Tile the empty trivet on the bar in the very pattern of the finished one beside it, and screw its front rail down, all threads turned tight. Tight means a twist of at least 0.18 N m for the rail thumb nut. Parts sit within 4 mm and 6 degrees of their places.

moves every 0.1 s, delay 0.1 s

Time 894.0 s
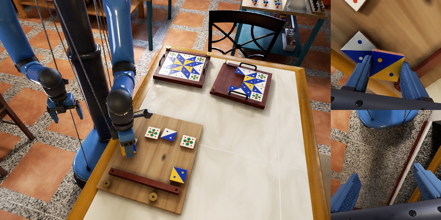C549 R395699408500600500597500522094e341665462 L472683364502599488534488407051e459658445

L541494536494492498500
L541497535497491498500
L541499535498491498500
L542500535499491497500
L542500536500491497500
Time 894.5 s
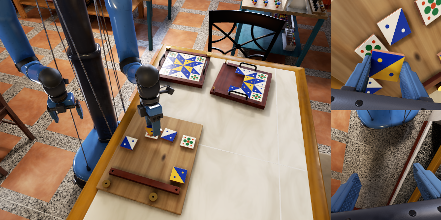C549 R395699408500600500597500522094e341665462 L492680382507598480546479414051e461662458

L542500536500491498500
L541500536500491498500
L542500536501491498500
L542500536502491498500
L542500535502490499500
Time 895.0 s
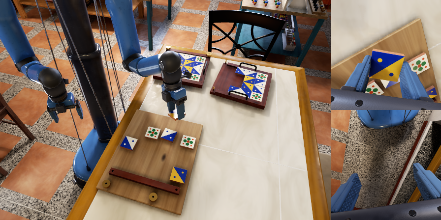C549 R395699408500600500597500522094e341665462 L515680402514597481559477423051e463664466

L542500535502490499500
L542500536502491499500
L542500536502491499500
L542500536502491500500
L542500536502491501500
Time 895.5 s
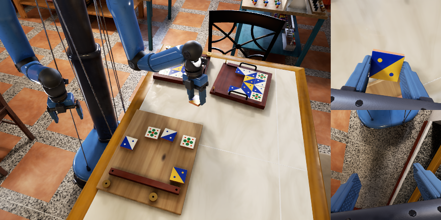C549 R395699408500600500597500522094e341665462 L537680422518598487572478434051e469663469

L542499536503491501500
L542499536503491501500
L542500535502491503500
L542500535502491504500
L542500536503491505500
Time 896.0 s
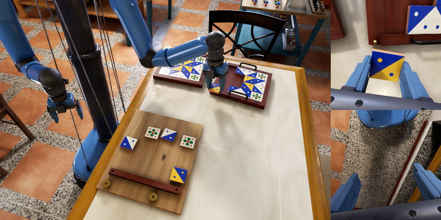C549 R395699408500600500597500522094e341665462 L562681444515599494584484448051e487658470

L541502535503492507500
L538507532503493509500
L532512528502494509500
L521515518501496506500
L511514509
